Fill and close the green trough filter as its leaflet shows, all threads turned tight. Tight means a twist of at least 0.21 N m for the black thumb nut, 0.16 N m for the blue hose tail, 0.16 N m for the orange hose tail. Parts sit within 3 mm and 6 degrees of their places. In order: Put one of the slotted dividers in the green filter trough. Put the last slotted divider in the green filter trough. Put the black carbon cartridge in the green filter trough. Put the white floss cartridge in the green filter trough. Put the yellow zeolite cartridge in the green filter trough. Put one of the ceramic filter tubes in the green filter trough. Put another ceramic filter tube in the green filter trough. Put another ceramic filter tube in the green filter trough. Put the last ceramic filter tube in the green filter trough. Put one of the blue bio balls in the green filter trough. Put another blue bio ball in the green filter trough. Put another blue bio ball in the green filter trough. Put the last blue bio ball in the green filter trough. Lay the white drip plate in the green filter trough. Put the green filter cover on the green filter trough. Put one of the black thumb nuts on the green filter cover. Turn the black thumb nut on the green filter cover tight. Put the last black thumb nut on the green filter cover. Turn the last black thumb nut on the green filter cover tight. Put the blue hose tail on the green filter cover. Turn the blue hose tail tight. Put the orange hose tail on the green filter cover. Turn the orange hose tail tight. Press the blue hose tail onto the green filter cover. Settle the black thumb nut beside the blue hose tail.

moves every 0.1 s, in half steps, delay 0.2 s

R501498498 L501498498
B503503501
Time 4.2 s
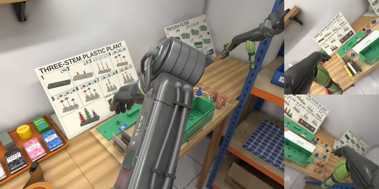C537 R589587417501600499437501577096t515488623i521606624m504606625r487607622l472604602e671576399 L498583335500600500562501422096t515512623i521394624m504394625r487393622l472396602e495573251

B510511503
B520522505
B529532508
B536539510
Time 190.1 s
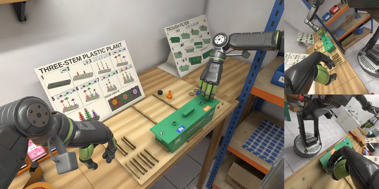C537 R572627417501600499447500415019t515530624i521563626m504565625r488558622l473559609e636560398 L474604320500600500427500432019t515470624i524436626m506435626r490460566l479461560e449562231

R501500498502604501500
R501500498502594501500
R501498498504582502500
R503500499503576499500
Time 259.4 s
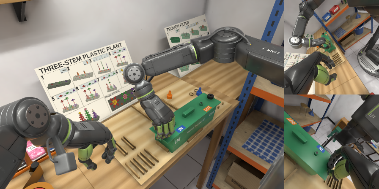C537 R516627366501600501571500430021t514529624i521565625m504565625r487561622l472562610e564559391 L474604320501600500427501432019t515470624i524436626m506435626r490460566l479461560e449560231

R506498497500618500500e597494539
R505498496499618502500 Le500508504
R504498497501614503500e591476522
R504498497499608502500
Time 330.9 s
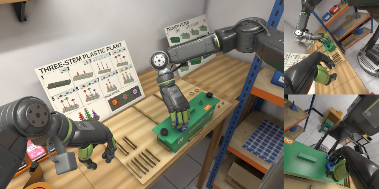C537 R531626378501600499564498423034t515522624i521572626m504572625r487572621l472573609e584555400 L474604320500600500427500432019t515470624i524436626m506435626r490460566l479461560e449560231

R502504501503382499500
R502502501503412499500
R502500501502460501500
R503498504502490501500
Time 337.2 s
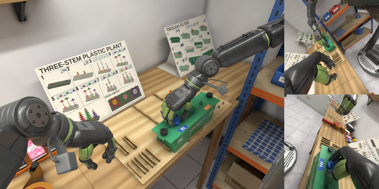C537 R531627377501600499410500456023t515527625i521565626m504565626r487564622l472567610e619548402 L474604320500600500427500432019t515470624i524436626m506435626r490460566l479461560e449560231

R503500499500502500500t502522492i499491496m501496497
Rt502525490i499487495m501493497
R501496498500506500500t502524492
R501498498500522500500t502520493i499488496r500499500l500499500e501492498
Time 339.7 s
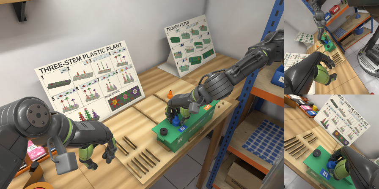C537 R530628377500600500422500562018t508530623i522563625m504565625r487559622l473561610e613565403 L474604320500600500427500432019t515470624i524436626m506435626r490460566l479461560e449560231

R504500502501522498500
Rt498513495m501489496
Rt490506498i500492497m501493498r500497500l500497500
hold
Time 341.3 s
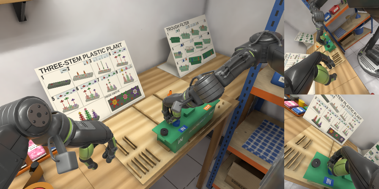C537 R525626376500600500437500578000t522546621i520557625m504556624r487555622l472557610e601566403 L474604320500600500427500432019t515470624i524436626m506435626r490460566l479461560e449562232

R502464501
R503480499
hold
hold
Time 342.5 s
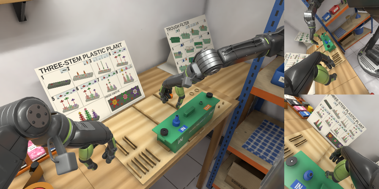C537 R527620397502600499417502555041t515519625i521575626m504574625r488573622l472577609e619560403 L474604320500600500427500432019t515470624i524436626m506435626r490460566l479461560e449562231

R517530603501460503500e504498500
R516524597502462501500e489508503
R516524593502462501500e478530504
R514526592502462501500e466548504
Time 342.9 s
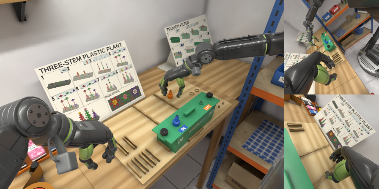C537 R531627421501600498403501525042t515518625i521575626m504575625r487576622l472578609e627561401 L474604320500600500427500432019t515470624i524436626m506435626r490460566l479461560e449562231

R514528587502464501500e449550506
R514526576502468501500e443544505
R510512553502476501500
R506506523
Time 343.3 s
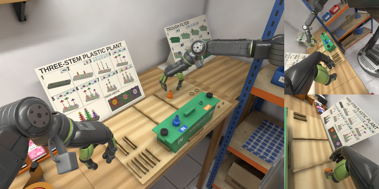C537 R533634440501600499400501499042t515518625i521575626m504575625r487576622l472578609e619569402 L474604321500600500427500432019t515470624i524436626m506435626r490460566l479461560e449562231

hold
hold
hold
hold
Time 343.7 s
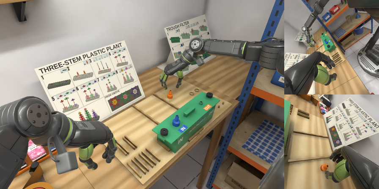C537 R534635445501600499400500491042t515518625i521575626m504575625r487576622l472578609e613573403 L474604320500600500427500432019t515470624i524436626m506435626r490460566l479461560e449562231

R498518499
R497538501
R498550499
R501550498
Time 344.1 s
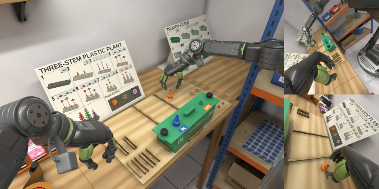C537 R534638446501600499400501491042t515518625i521575626m504575625r487576622l472578609e613573402 L474604320500600500427500432019t515470624i524436626m506435626r490460566l479461560e449562231

R502542496
R502528496
R501512498
hold
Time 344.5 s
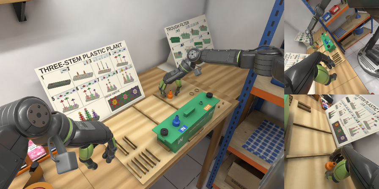C537 R533648446501600499400501491042t515518625i521575626m504575625r487576622l472578609e610579402 L474604320500600500427500432019t515470624i524436626m506435626r490460566l479461560e449562231

R501498498
hold
Rt500507500i500495500m500495500r500495500l500494500
hold
Ri500494500m500495500r500494500l500494500
Rt500505500i500494500m500495500r500494500l500494500
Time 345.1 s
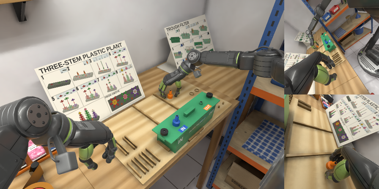C537 R533649446501600499400501491040t515519625i521574626m504574625r487575622l472577609e609580401 L474604320500600500427500432019t515470624i524436626m506435626r490460566l479461560e449562231

Rt500505500i500494500m500495500r500494500l500495500
Ri500494500m500495500r500494500l501495500
Rt500505500i500494500m500495500r500494500l501495500
Rt500500499i500499500m500495500r500494500l500495500
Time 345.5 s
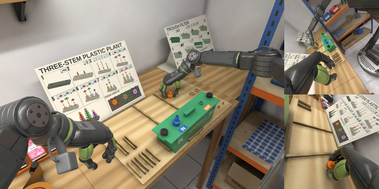C537 R533649446501600499400501491025t515527625i521567626m504567625r487567622l472569609e609580401 L474604320500600500427500432019t515470624i524436626m506435626r490460566l479461560e449562231

Rt500504499i500497499m500499500l500495500
Rt501511497i500494498m500499499
Rt502518495i500491497m500498498
Rt502519494i499490497m500496498
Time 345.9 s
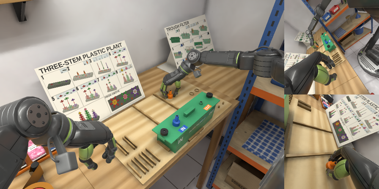C537 R533649446501600499400501491023t515527625i521565626m504564626r487560622l472563609e609580401 L474604320500600500427500432019t515470624i524436626m506435626r490460566l479461560e449562231

R502494496500498500500m500495498r500499500l500499500
R505472491500488500500t501516495i499489497m500494498
R509448484500472500500
R519444469500444500500e488478505
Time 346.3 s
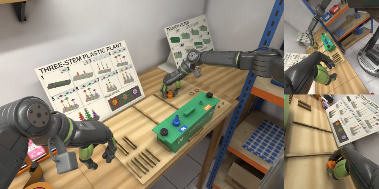C537 R534649446501600499400501491019t515530624i521565626m504565625r487559622l473561609e609580401 L474604320500600500427500432019t515470624i524436626m506435626r490460566l479461560e449562231

R530452457500418500500e472480505
R534458450500402500500e456482506
R532460449498400499500
R532460449498400499500
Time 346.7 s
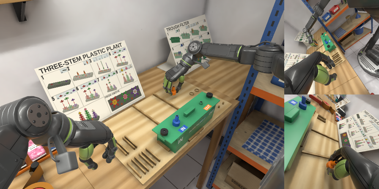C537 R537639440501600500411501454019t515530624i521564626m504565625r487558622l473560609e608576402 L474604320500600500427500432019t515470624i524436626m506435626r490460566l479461560e449562231

R535460448498400499500
R535460448498400499500
R534460450498400499500e478474502
R534462450499400497500e486468504
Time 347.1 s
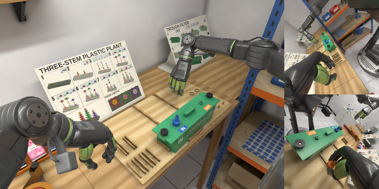C537 R544631430500600500466500406019t515530624i521564626m504565625r487558622l473560609e601572403 L474604320500600500427500432019t515470624i524436626m506435626r490460566l479461560e449562231

R534460450501400498500e500452504
R534460450498400499500e503436504 Le498500504
R533462452499400497500e504430500
R533472452499402497500e506430497
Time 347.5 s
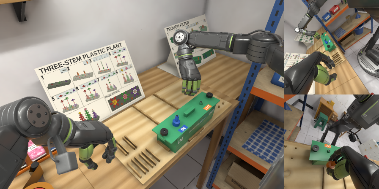C537 R551623420500600501538501408019t515530624i521564626m504565625r487558622l473560609e601565403 L474604320500600500427500432019t515470624i524436626m506435626r490460566l479461560e449562231

R532486454498406499500e514448496
R526516464498430499500e510486499
R516536479498458499500e497506501
R507532490499482497500e493510501
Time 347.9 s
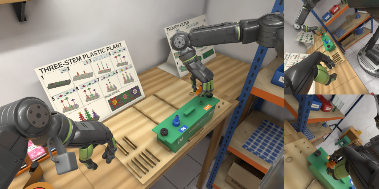C537 R558617410500600500590500456019t515530624i521564626m504565625r487558622l473560609e604551403 L474604320500600500427500432019t515470624i524436626m506435626r490460566l479461560e449562231

R504512497
R501500498500500500500
hold
hold
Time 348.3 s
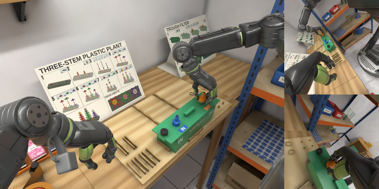C537 R560623407501600499597499474019t515530624i521564626m504565625r487558622l473560609e604552403 L474604320500600500427500432019t515470624i524436626m506435626r490460566l479461560e449562232

hold
R501506503
R501512503
R502514501
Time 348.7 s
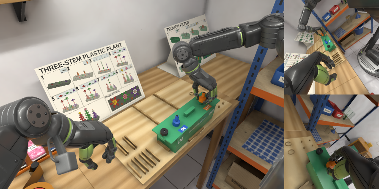C537 R560623407501600499597499474019t515530624i521564626m504565625r487558622l473560609e604552403 L474604320500600500427500432019t515470624i524436626m506435626r490460566l479461560e449562231

R503510499t502515496
R501506498
R501500498
hold
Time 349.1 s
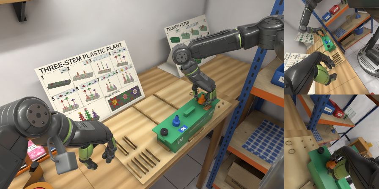C537 R560626408501600499597499474019t515530624i521564626m504565625r487558622l473560609e604554403 L474604320500600500427500432019t515470624i524436626m506435626r490460566l479461560e449562231

hold
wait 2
R501498498500508500500
R503498499502548501500
R503498499502592501500e515510501
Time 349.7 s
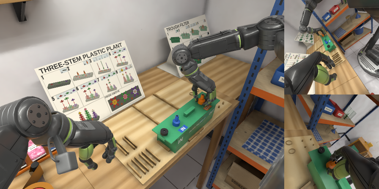C537 R560626408501600499597499474020t515530624i521564626m504564625r487558622l473560609e603554403 L474604320500600500427500432019t515470624i524436626m506435626r490460566l479461560e449562231

R505498498500614500500
R505498498500618500500
R505498498502616501500e565510497
R505498498502616501500
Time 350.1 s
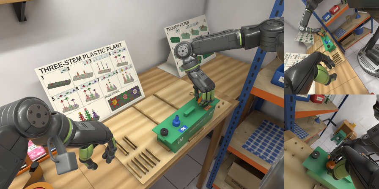C537 R560626408501600500567499426020t515530624i521564626m504564625r487558622l473560609e607556404 L474604320500600500427500432019t515470624i524436626m506435626r490460566l479461560e449562231

R504498497502616501500e587506486
R504498497501618503500
R504498497501618503500e604502467
R504498497502616501500
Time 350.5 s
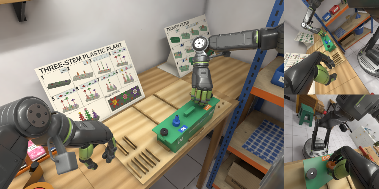C537 R561626408502600500488500401020t514530624i521564626m504564625r487558622l473560609e624558402 L474604320500600500427500432019t515470624i524436626m506435626r490460566l479461560e449562231

R504498497502610501500
R504498497502602501500
R502498496502590501500
R502500496502578501500t503515496i499488496m501493497
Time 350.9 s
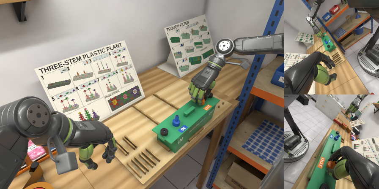C537 R561627407501600499417501444019t514530624i521564626m504565625r487558622l473560609e645559394 L474604320500600500427500432019t515470624i524436626m506435626r490460566l479461560e449562231

R502500496502570501500
R502498496503568499500
R502498496503568499500
R502498496503566499500
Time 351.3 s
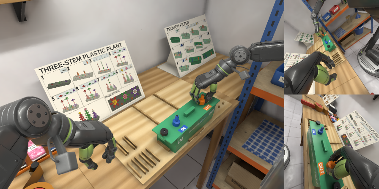C537 R560627407500600499400501502019t515530624i521564626m504565625r487558622l473560609e655560388 L474604320500600500427500432019t515470624i524436626m506435626r490460566l479461560e449562232

R502498496503566499500
R502498496503572499500
R502498496503578499500e463490526 Le497500501
R502498496503584499500
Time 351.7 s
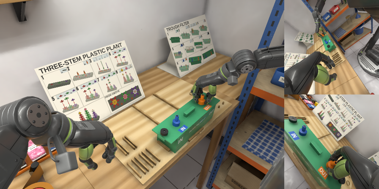C537 R560627407500600499413501550019t515530624i521564626m504565625r487558622l473560609e656561387 L474604320500600500427500432019t515470624i524436626m506435626r490460566l479461560e449562232

R499498497503596499500
R499498497501610498500e385490556
R498498499501616498500
R500498500501616498500
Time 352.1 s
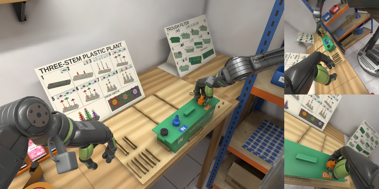C537 R560627407500600499460501592019t515530624i521564626m505565625r487558622l473560609e645559394 L474604320500600500427500432019t515470624i524436626m506435626r490460566l479461560e449562232

R500498500501618498500e386506527
R501498498502612496500e402502518
R501496498502572496500
R501496498501528498500
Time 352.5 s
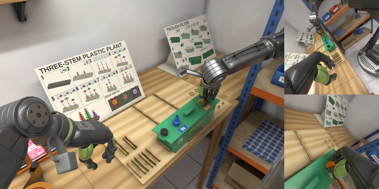C537 R560627407499600499544501590019t515530624i521564625m505564625r487558622l473560609e621559402 L474604320500600500427500432019t515470624i524436626m506435626r490460566l479461560e449562232

hold
hold
Rt502512496i499491497m500495498
R503496499500490500500t500505499i500497499m500498499
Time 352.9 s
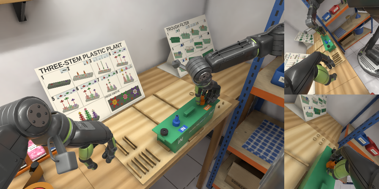C537 R560627407500600500571500571019t515530624i521564625m505564625r487558622l473560609e613560403 L474604320500600500427500432019t515470624i524436626m506435626r490460566l479461560e449562231

R503492499500452500500t500499500i500501500m500501500r500501500l500501500e531484496
R504490497500410500500t500497500i500503500m500503500r500503500l500503500e567478490
R504490497500388500500t500496500i500505500m500505500r500506500l500506500
R504494497500384500500t499494500i500506500m500507500r500509500l499512500
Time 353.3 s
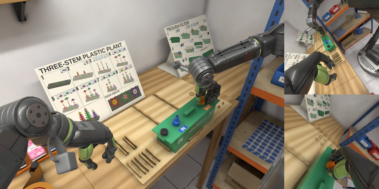C537 R560627407501600500559500581022t516528625i521565626m504565625r487558622l473560609e616558403 L474604320500600500427500432019t515470624i524436626m506435626r490460566l479461560e449562231

R504496497500384500500m500504500r500509500l500510500
R502498496500388500500t499498500i500502500r500508500l500507500
R501498498502398501500
R503496499501410503500
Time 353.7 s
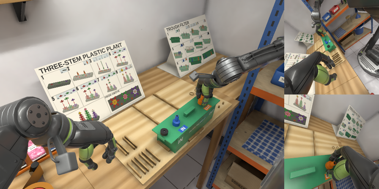C537 R560626407501600499480501598034t515523625i521571626m504572625r487567622l472571609e639558397 L474604320500600500427501432019t515470624i524436626m506435626r490460566l479461560e449562231

R503498499499418502500
R501498498499424502500
R501498498499430502500
R502496501499432502500
